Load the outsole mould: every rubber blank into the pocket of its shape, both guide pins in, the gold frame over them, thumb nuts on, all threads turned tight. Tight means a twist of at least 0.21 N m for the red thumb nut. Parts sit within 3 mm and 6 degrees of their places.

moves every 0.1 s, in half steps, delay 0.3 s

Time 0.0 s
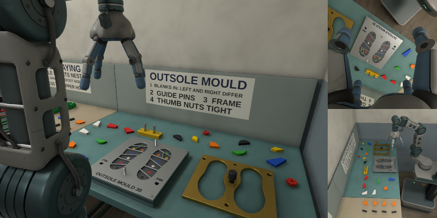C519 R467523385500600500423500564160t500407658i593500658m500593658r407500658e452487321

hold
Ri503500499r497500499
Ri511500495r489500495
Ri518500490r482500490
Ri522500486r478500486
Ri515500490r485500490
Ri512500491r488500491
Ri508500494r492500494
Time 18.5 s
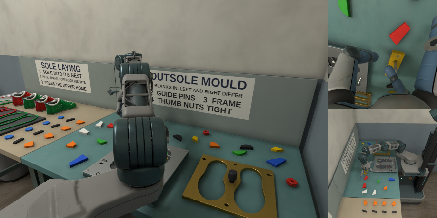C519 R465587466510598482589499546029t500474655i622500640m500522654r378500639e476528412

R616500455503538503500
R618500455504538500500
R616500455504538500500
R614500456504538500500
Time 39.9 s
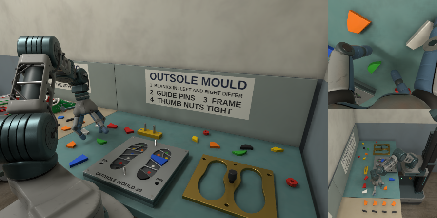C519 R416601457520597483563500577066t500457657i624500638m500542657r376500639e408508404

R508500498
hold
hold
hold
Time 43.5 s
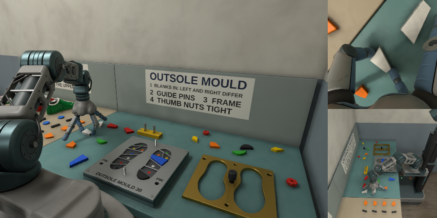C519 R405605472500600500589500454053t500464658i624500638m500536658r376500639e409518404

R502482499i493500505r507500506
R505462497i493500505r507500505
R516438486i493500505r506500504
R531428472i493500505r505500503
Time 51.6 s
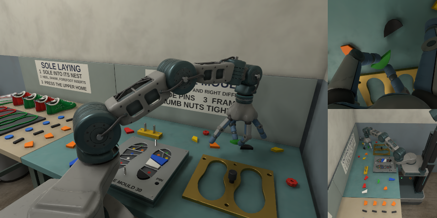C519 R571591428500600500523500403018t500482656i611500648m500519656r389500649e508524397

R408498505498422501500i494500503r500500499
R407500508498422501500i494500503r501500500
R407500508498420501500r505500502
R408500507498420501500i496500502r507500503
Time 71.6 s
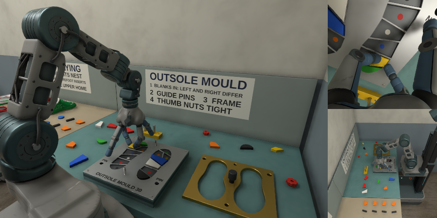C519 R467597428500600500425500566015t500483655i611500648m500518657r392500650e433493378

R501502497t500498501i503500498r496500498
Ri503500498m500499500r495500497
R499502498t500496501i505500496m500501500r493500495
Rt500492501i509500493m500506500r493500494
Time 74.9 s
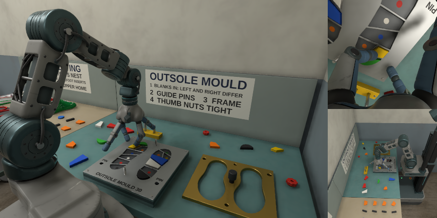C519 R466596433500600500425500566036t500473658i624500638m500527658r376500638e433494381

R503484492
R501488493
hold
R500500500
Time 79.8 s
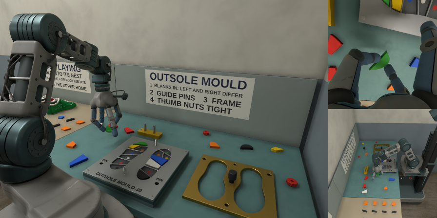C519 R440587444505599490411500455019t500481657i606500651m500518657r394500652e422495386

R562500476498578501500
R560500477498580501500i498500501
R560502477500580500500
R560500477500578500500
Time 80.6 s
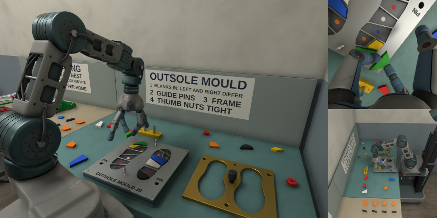C519 R466587435492599492424500565017t500482656i598500655m500518656r397500654e435495384

R558500478500578500500e526504490
R559500475500578500500e526502490
R559500475500580500500
R557502476500580500500
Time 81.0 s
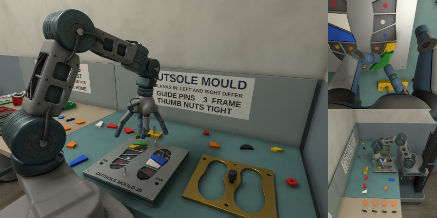C519 R479587430489599497474500597017t500482656i598500655m500518656r397500654e442494382

R558506478500578500500
R558514478500576500500
R554522479500570500500
R535526486500548500500
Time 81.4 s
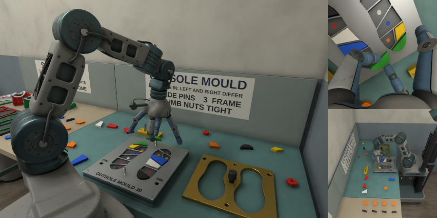C519 R491588425489599504532500595017t500482656i598500655m500518656r397500654e447494380

R515528493500522500500
R504518498500508500500
Rt500503499m500494497
Rt500501500i503500499m500497499r498500499
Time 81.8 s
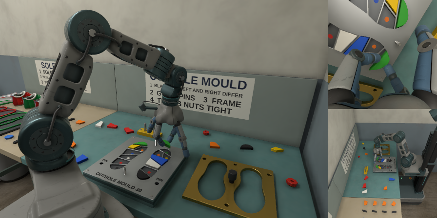C519 R502592421492599508573500569017t500482656i598500655m500518656r397500654e453495380

Ri506500497r496500497
R500500500499498498500t500502499i508500496r495500497
R500504500496500495500t500503499i507500496m500496498r496500497
R498510501491500491500
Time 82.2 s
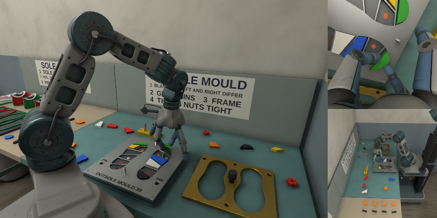C519 R502594421492599509575500566018t500481657i598500655m500518656r397500654e454496381

R496512502489500490500
R496512502489500490500i502500499m500495498
R498510501493500494500m500496498
R500508500t500502499m500497499
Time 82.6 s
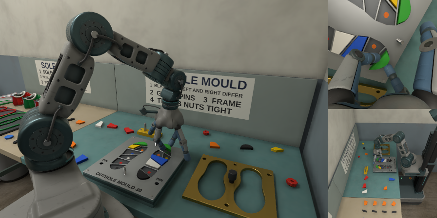C519 R502595421496600506575500566019t500481657i606500651m500519657r392500651e453496381

R500506500t500501500i499500500m500499500
Rt500499500m500501500
Rt500497500m500503500
Rt500496500m500503500
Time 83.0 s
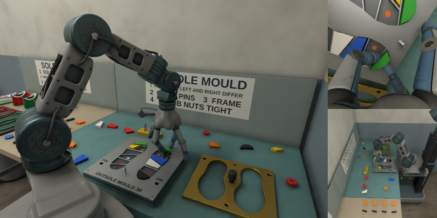C519 R502597421500600500575500566019t500481657i608500650m500519657r392500650e452497383

hold
Rt500498500i504500498r496500498
hold
hold
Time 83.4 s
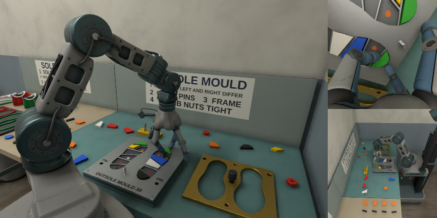C519 R502598421500600500575500566024t500478657i607500650m500521657r392500650e452497384

R500498500r499500499
R503496501i505500497m500501500r496500497
R508486503500502500500i509500494r495500496
R521476508500508500500t500494500i510500492m500507500r492500494
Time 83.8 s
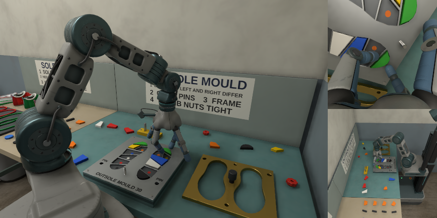C519 R502598421500600500575500566027t500476657i610500648m500522657r388500648e452497383

R546474518500518500500t500492500i508500494m500509500r494500495
R573480530500526500500t500493500i505500495r494500495
R593490539500532500500r495500496e568532537
R601496542500536500500i502500498e576542540
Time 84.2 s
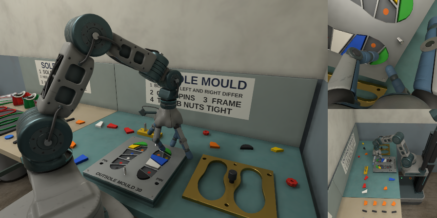C519 R504595422500600500577500564030t500475657i618500643m500524657r383500645e453496384

R601500542500538500500
R603502543500536500500
R601504542502536499500r499500499
R595508540502534499500
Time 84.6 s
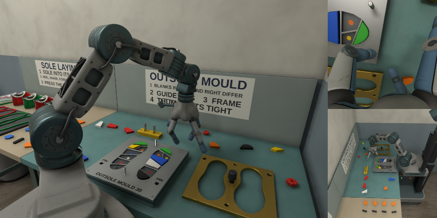C519 R522592430500600500589500545045t500468657i623500639m500532657r377500639e466503391

R585520536501530497500
R571534531501526497500
R544538519502516499500
R519534509502506499500
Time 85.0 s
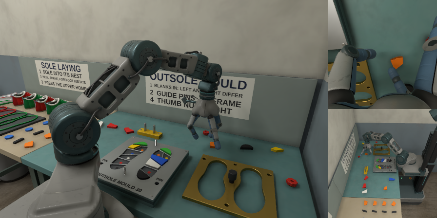C519 R543593439499600499598501520045t500468657i624500638m500532657r376500638e485512400

R505520502
hold
R500502500502500499500
hold
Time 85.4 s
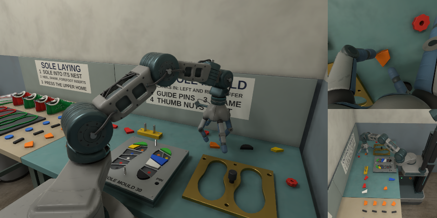C519 R554600443499600499600501507045t500468657i624500638m500532657r376500638e495520404

hold
R499510498t500503500m500497500
R499520498t500503499m500496499r501500500
R500522500t500503500m500497500r500500499
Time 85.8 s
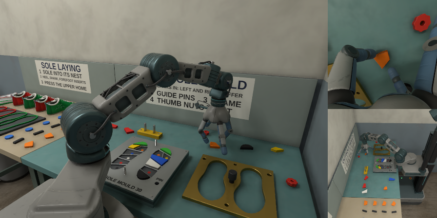C519 R554601443500600500600500507045t500468657i624500638m500532657r376500638e495520404

R500516500t500502499m500497499r501500500
R500508500t500499501m500501501r499500499
Rt500502500m500496499r499500500
Rt500499501m500501501
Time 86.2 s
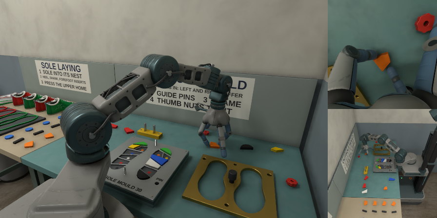C519 R554604443500600500600500507039t500471657i624500638m500529657r377500639e496521404

Rt500503499m500496499r501500501
Rt500506498i497500503m500492497r506500505
Rt500508497i493500506m500488495r507500506
Ri493500506m500490496r507500505
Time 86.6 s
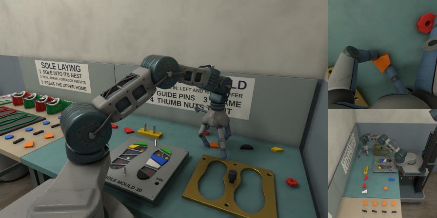C519 R554605443500600500600500507036t500472657i624500638m500527657r376500638e496521404

Ri493500506r507500505
Rt500505498i493500505r507500505
R499492498i493500505r507500505
R497476497i493500505r507500505
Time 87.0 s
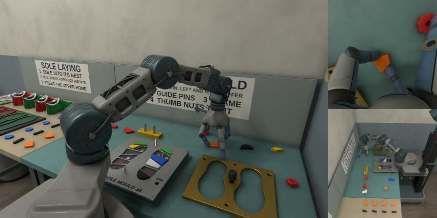C519 R554605443500600500600500507029t500475656i619500643m500523655r382500643e496521404

R483458492500502500500i493500505r507500505
R462442484500508500500i493500505r507500504e458466484
R435444475500512500500r508500504
R415464464498516501500i498500501r506500503
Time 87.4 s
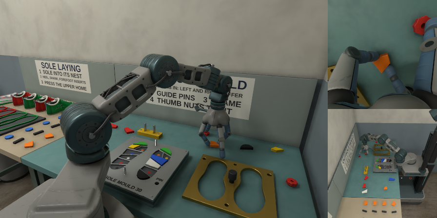C519 R553603443500600500600500507028t500475656i612500648m500522655r390500649e495520404

R403484457498518501500i502500498r506500503
R396494455498520501500
R393498454498520501500i498500501
R395500454498520501500i494500503
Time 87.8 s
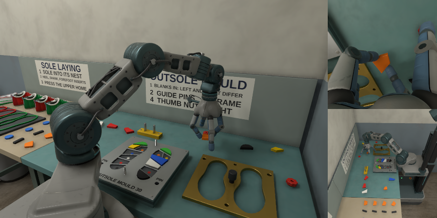C519 R541593438500600501600500498028t500475656i606500652m500522655r399500654e482511399

R398500455498520501500
R399500456498518501500i495500503m500493498
R404506458498518501500i495500502
R414512462498516501500
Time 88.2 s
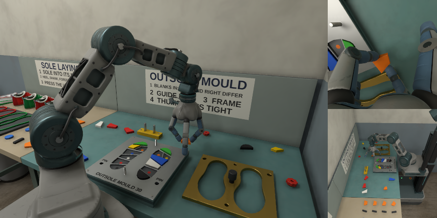C519 R519592428500600500599500484028t500475656i605500652m500522655r402500656e463501389

R437516474500512500500
R467520486t500506498m500492496
R489518494499502503500
R499510498
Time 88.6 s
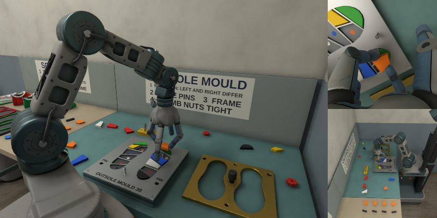C519 R498594419501600500596500471028t500476656i598500655m500523656r402500656e447495380

hold
hold
R501502502500498500500
R501506502t500504499m500494498e499508498
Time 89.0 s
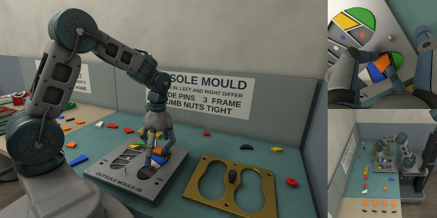C519 R494597417500600500595500468028t500476656i598500655m500523656r402500656e445494379

Rt500501499m500498499
R500502500t500499500m500501500
Rt500498500m500502500
hold
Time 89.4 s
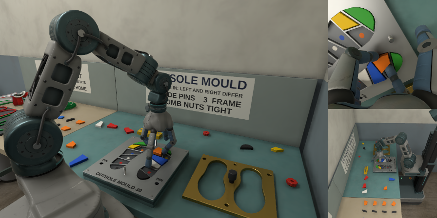C519 R494598417500600500595500469028t500476656i598500655m500523656r402500656e445495379

hold
Rt500499500i505500498m500502500r495500498
R500498500t500498501i513500493m500503501r486500492
R500494500t500498501i515500491m500503501r483500490
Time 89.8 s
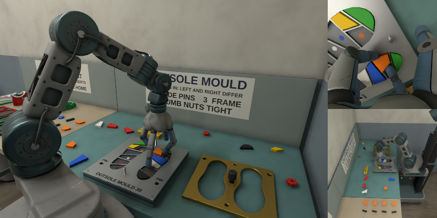C519 R494598417500600500595500469032t500474656i598500655m500525656r402500656e445495379

R497480503t500498501i514500491m500503501r482500487
R491466513t500493501i513500491m500507501r487500490
R468458537t500485500i510500493m500515500r491500492
R449460561i508500493r495500496
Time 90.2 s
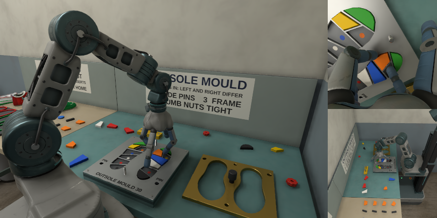C519 R494597417500600500595500469036t500472657i610500649m500528657r389500648e445495379

R431474580500498500500m500509500
R425490590r498500499
R421498591
R421500591i501500499
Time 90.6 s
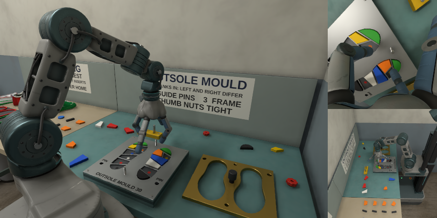C519 R486588427500600500595500469063t500458657i622500640m500541657r377500639e441494379

R421500591
R422500593e481528549
R422500593
R419502592
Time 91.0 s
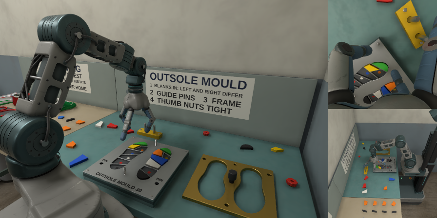C519 R469588446500600500595500469066t500457657i624500639m500542657r376500638e436496387

R422502593502498499500
R422502593
R423504591501498502500
R429514585
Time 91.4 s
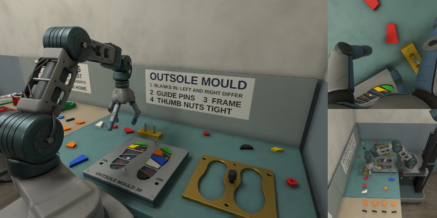C519 R452588466500600499595499469067t500457657i624500638m500542657r376500638e432502398

R442534571
R456552553
R475554531e493542528
R491546515e496528511
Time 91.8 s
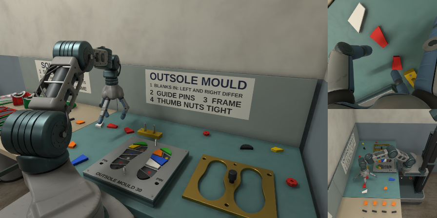C519 R435590485500600499595499470067t500457657i624500638m500542657r376500638e429511413

R499526503
hold
hold
R502500499
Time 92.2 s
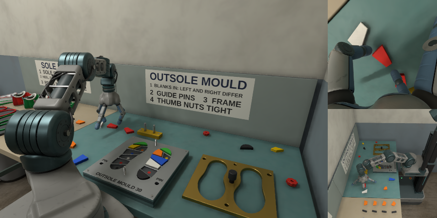C519 R430600491500600499596500470067t500457657i624500638m500542657r376500638e427521420

hold
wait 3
R503500501
hold
hold
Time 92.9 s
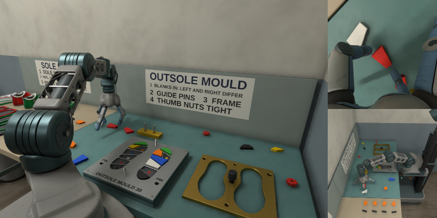C519 R430601491500600500596500470067t500457657i624500638m500542657r376500638e427521420

hold
R499510498t500501500m500498500
R501520497t500504499i498500501m500493498r502500501
R501522497t500501500i500500499m500498500r500500499
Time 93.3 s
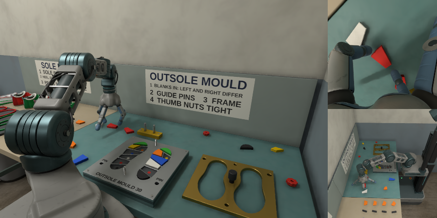C519 R431601491500600500596500470067t500457657i624500638m500542657r376500638e427521420

R502516499t500504500i498500502m500494499r502500502
R500508500i501500499m500497501r498500499
Rt500504501
R500500500t500504501m500497501
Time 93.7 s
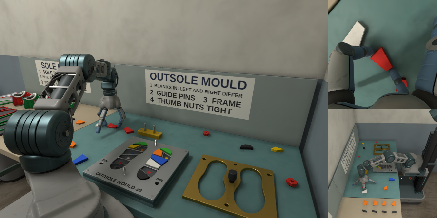C519 R431605490500600500596500470061t500459657i623500639m500539657r377500639e427522421

Rt500505500
Rt500503499m500495499r501500501
Rt500505498i496500504m500490497r503500503
Rt500507497i493500506m500487495r507500506
R500498500r507500506
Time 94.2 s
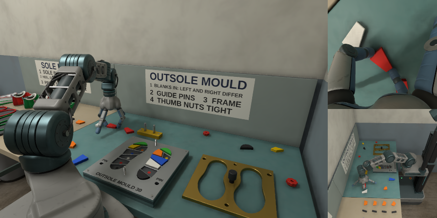C519 R431605491500600500596500470052t500464658i624500639m500535658r376500638e427522421

R500482500500498500500t500508498i493500505m500487496r507500506
R504460494500496500500i493500505m500488496r507500505
R512438479502484499500i493500505r507500505
R522426461500468500500i493500505r507500505
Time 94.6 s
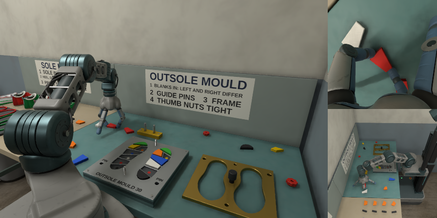C519 R431605490500600500596500471048t500466657i618500644m500533657r382500643e427522421

R532438441500450500500i493500505r507500505
R544460423498434501500t500507498i493500504r507500504e504446432
R549480411498426501500t500506498i494500503m500489497r503500502
R550492407499424498500
